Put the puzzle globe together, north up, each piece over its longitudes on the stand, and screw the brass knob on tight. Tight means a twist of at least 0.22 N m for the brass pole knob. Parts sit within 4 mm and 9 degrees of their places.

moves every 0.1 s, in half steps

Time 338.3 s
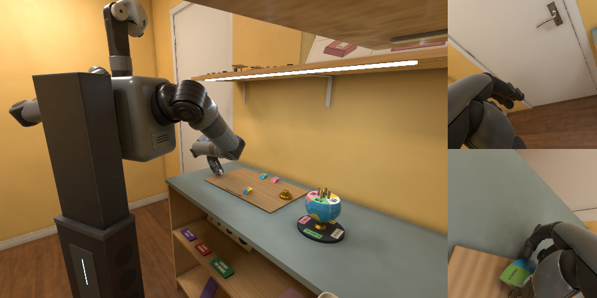C514 R488611557547585477488531594017t515528624i527580609m506544575r486568621e505550464 L356520564501600500458500409096t517513622i529394623m506393625r482393621e299515478

R511472485
R511474485
R508480490
R505488494
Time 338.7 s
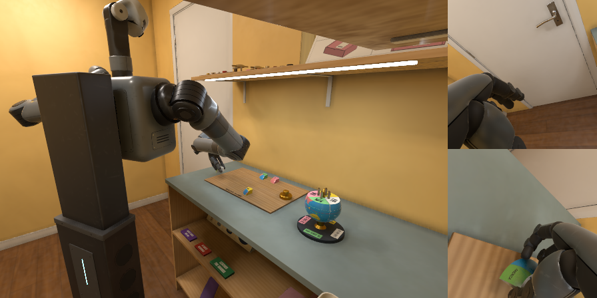C514 R490606554547586478488531594017t515528624i527580609m506544575r486568621e509549461 L356520564501600500458500409096t517513622i529394623m506393625r482393621e299515478

hold
R502498499
hold
hold
L500498500
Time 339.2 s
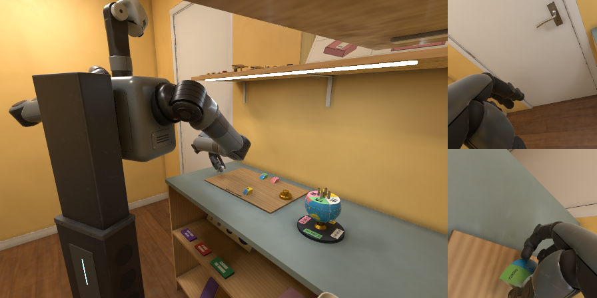C514 R491605554547585477488532594017t515528624i527580609m506544575r486568621e509549461 L356520564501600500458500409096t517513622i529394623m506393625r482393621e299515478

R500490500e503488501 L500488500e500490500
R500472500e503472501 L500474500e500474500
R500460500e500462500 L502462499e500462500
R499458498e500460500 L501458497e500460500
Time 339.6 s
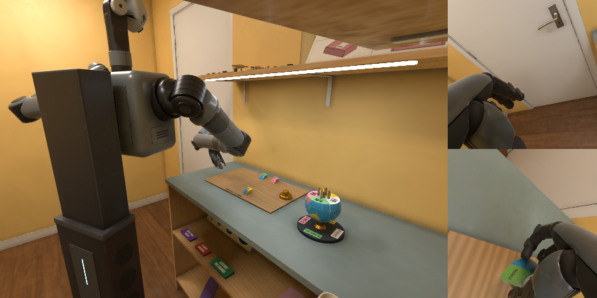C514 R491600554547585477488532594017t515528624i527580609m506544575r486568621e510544461 L356515564501600500458500409096t517513622i529394623m506393625r482393621e299510478

R499466498e499462498 L499466498e501464497
R500482500e499478498 L500482500e501478497
hold
hold
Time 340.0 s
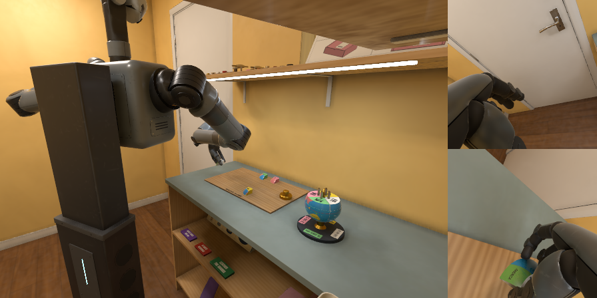C514 R491595554547585477488532594017t515528624i527580609m506544575r486568621e509539461 L356510564501600500458500409096t517513622i529394623m506393625r482393621e298505478

hold
hold
R509496489501510502500
R522492475501520502500
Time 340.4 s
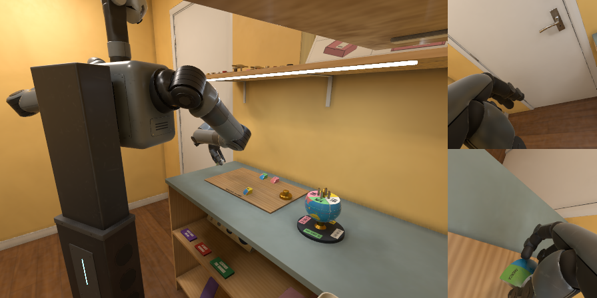C514 R491595553546586476491531595017t515528624i527580609m506544575r486568621e510539460 L356510564501600500458500409096t517513622i529394623m506393625r482393621e299505478

R540488453499536503500
R556484433499554503500
R572482414499570503500
R581478403501578502500
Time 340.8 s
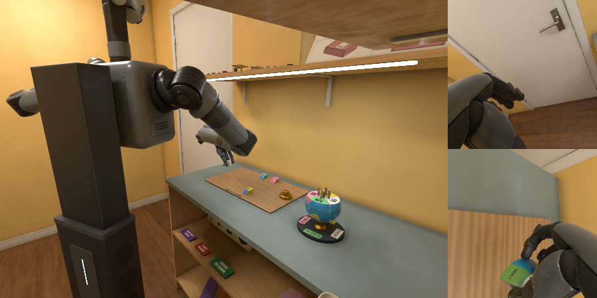C514 R503592539531587462526531591017t515528624i527580609m506544575r486568621e515543450 L356510564501600500458500409096t517513622i529394623m506393625r482393621e299505478

R585476398502580503500e526514431
R585476398502582503500e523510431
R585478395501582502500
R587478394501582502500
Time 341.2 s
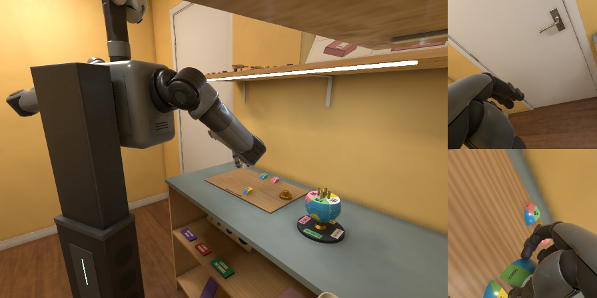C514 R520587516502589454574530560017t515528624i527580609m506544575r486568621e519546434 L356510564501600500458500409096t517513622i529394623m506393625r482393621e299505478

R587476394501582502500e510506430
R585478391501582502500e545464425
R585478391502582499500e571424417
R585476391502582499500e562418414
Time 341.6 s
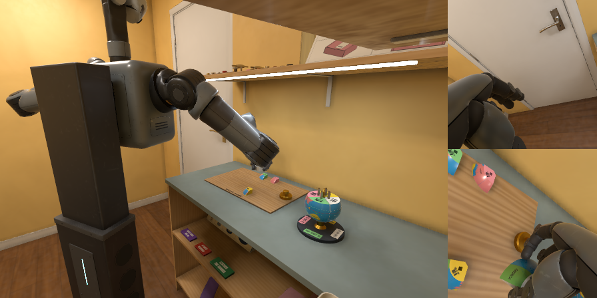C514 R538582493474590464595530507017t515528624i527580609m506544575r486568621e528539417 L356510564501600500458500409096t517513622i529394623m506393625r482393621e299505478

R584476389502582499500e545422413
R583476387502582499500e535412413
R581476388501582497500e528396417
R581476388502582496500e519382426
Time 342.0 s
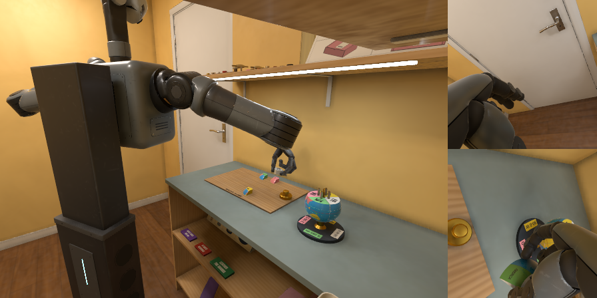C514 R556577469460591488581529450017t515529624i527580609m506544575r486568621e536519398 L356510564501600500458500409096t517513622i529394623m506393625r482393621e299505478

R579480389502582496500e510372437
R578484391501582497500e502382457
R577488393499580496500e492418464
R575492395499580496500e487454470 Le501500502
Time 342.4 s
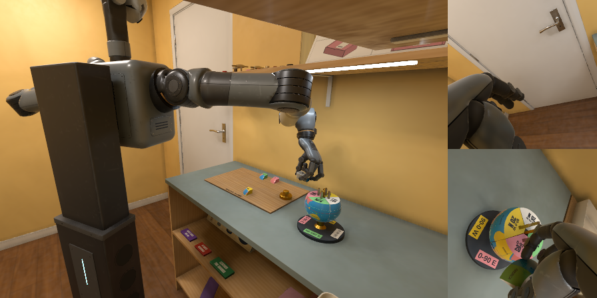C514 R574574446464592515538529412017t515529624i527580609m506544575r486568621e537495386 L356510564501600500458500409096t517513622i529394623m506393625r482393621e299504478

R569500399498574497500
R562502411498566497500
R546506432498550497500
R530508455498532497500
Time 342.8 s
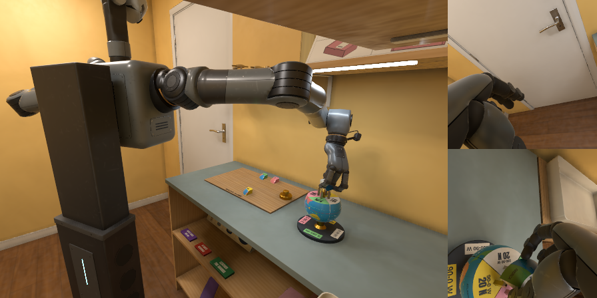C514 R588574427477593530491529405017t515529624i527580609m506544575r486568621e535494382 L356510564501600500458500409096t517513622i529394623m506393625r482393621e299505478

R514508478499516498500
R504506495499506498500
hold
hold
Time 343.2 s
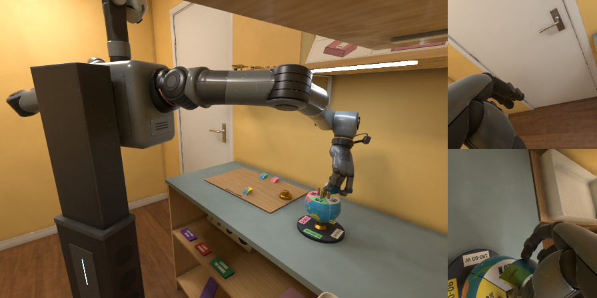C514 R590575425480593531484528405017t515529624i527580609m506544575r486568621e535495382 L356510564501600500458500409096t517513622i529394623m506393625r482393621e299505478

hold
hold
R503502501499498506500
R504502502500498510500
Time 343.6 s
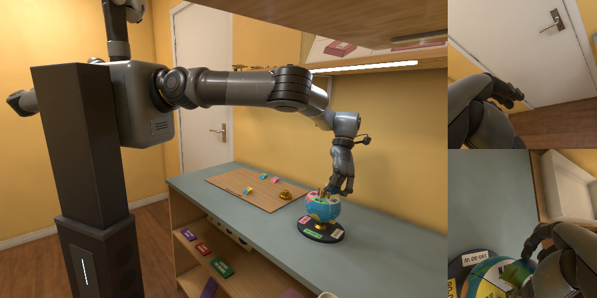C514 R590576425477593530484527405017t515529624i527580609m506544575r486568621e535496382 L356510564501600500458500409096t517513622i529394623m506393625r482393621e299505478

R505502504500498510500
R504504502498496508500
hold
R500500500
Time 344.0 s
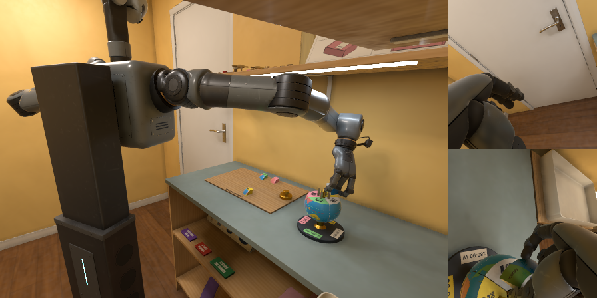C514 R591576425472592529484526405017t515529624i527580609m506544575r486568621e536499385 L356510564501600500458500409096t517513622i529394623m506393625r482393621e299505478

R500498500500500500500
hold
hold
R501502502
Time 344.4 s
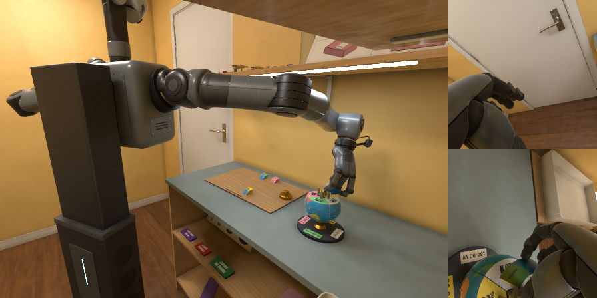C514 R591576425472591529484526405017t515529624i527580609m506544575r486568621e536499385 L356510564501600500458500409096t517513622i529394623m506393625r482393621e299505478

R501504502
R499506503499500503500
R498508501
R500510500500500500500
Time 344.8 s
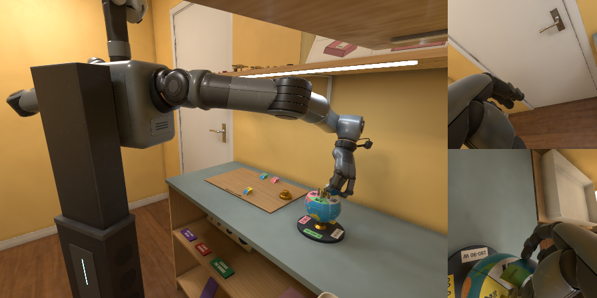C514 R591578425471591529484525405017t515529624i527580609m506544575r486568621e536501386 L356510564501600500458500409096t517513622i529394623m506393625r482393621e299505478

R500510500
R500506500
R500504500
hold
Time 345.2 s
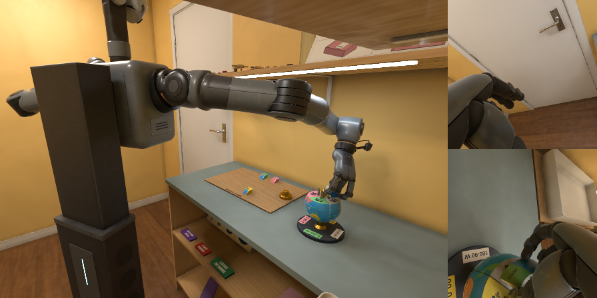C514 R591579425471591529484526405016t515529624i527580609m506544575r486568621e536502386 L356510564501600500458500409096t517513622i529394623m506393625r482393621e299505478

hold
hold
Rt502494501i500499500
Rt502493501i500499500
Rt502493501i500501500
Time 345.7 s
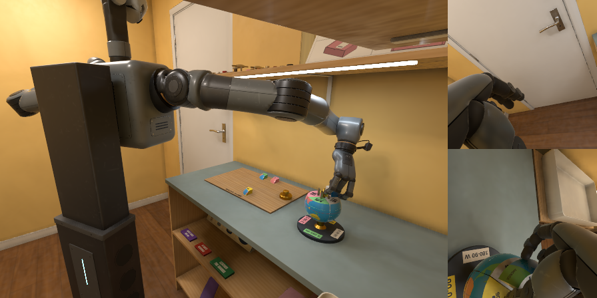C514 R591579425471591529484526405021t517524625i527579609m506544575r486568621e536502386 L356510564501600500458500409096t517513622i529394623m506393625r482393621e299505478

Rt502493500i500501500
Rt501494500
Rt500495500
Rt499495500i500499500
Rt499495500
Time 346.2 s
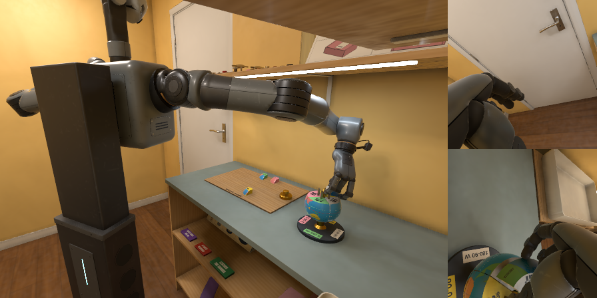C514 R591579425471591529484526405030t518515625i527580609m506544575r486568621e536502387 L356510564501600500458500409096t517513622i529394623m506393625r482393621e299505478

Rt499496499
Rt499496499
Rt499496499
Rt499495499
hold
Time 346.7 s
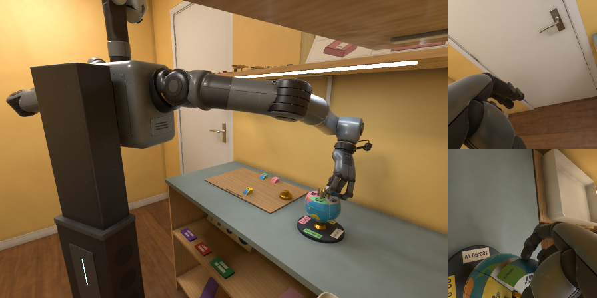C514 R591579425471591529484526405035t516510624i527580609m506544575r486568621e536502386 L356510564501600500458500409096t517513622i529394623m506393625r482393621e299505478

R500506500
R500512500
R500516500
R499518498t500501500
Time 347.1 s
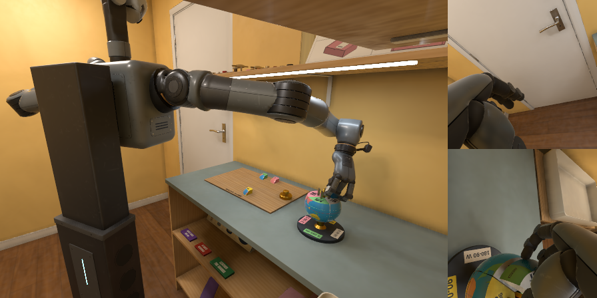C514 R591581425471591529484526405037t516508624i527579609m506544575r486568621e536503387 L356510564501600500458500409096t517513622i529394623m506393625r482393621e299505478

R498514497
R498512494r500501500
R498512489t500501500
R498510489t500501500
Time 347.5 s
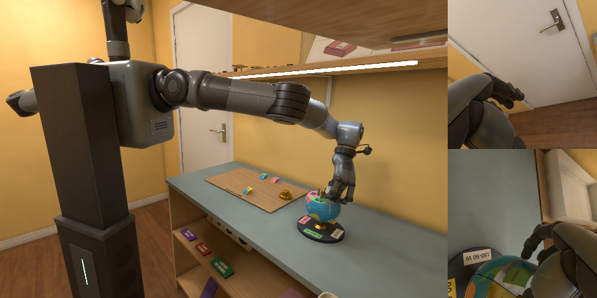C514 R591583424472591529484525405036t516509624i527579609m506544573r485569621e536504387 L356510564501600500458500409096t517513622i529394623m506393625r482393621e299505478

R498506494t500501500
Rt500501500
Rt500499500r500499500
Rt500499500m500500501
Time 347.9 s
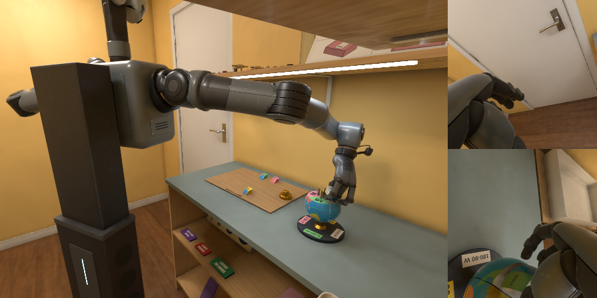C514 R591583423472591529484526405035t516509624i527579609m506544573r485569621e536504386 L356510564501600500458500409096t517513622i529394623m506393625r482393621e299505478

Rt500500499
Rt500501500
hold
hold
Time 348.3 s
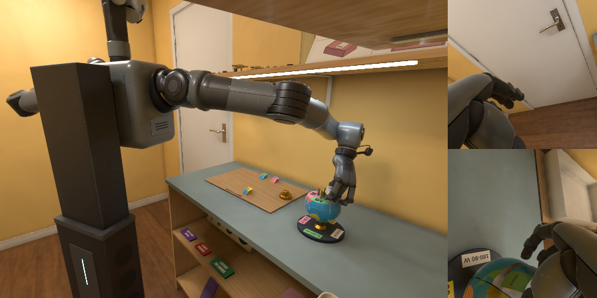C514 R590583423472591529484526405035t516509624i527579609m506543573r486568621e536504386 L356510564501600500458500409096t517513622i529394623m506393625r482393621e299505478

hold
hold
Rt500498500
R498498501t499497500
R498488501
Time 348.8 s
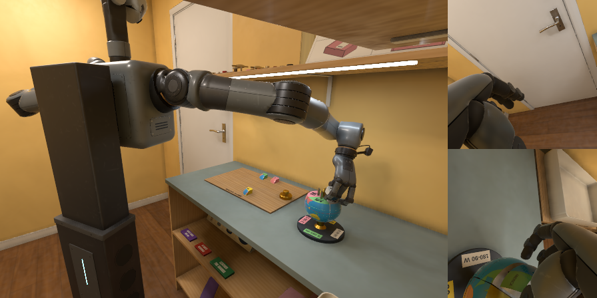C514 R590583423471591529484526405037t516508624i527579609m506544573r486568621e536503386 L356510564501600500458500409096t517513622i529394623m506393625r482393621e299505478

R500474500t499497500
R500462500
R498458497
R495462493t500499500
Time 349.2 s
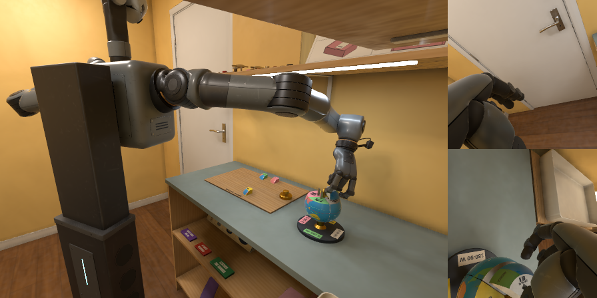C514 R590576423472591529484526405039t515505624i527579609m506544574r486568621e536498384 L356510564501600500458500409096t517513622i529394623m506393625r482393621e299505478

R491474484
R486484476e491462484
R483496473
R483504475t500499500
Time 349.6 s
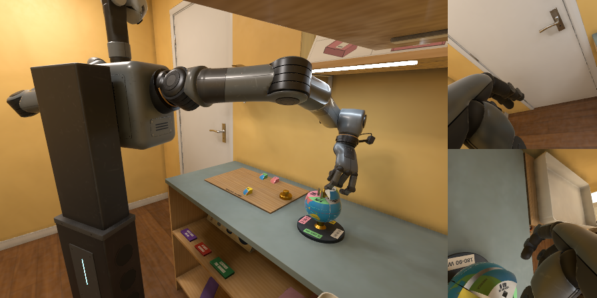C514 R588572418472591529484526405040t515505624i527579609m506544574r486568621e534491381 L356510564501600500458500409096t517513622i529394623m506393625r482393621e299505478

R489508484
R495510493t500499500
R499506498t500499500
Rt500499500
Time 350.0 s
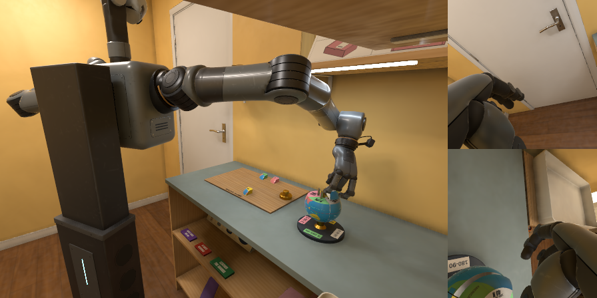C514 R586574416472591529484526405041t515503624i527579609m506544574r486568621e533491379 L356510564501600500458500409096t517513622i529394623m506393625r482393621e299505478

R500500500t500499500
Rt500499500
R502500499t500499500
R502504496t500499500
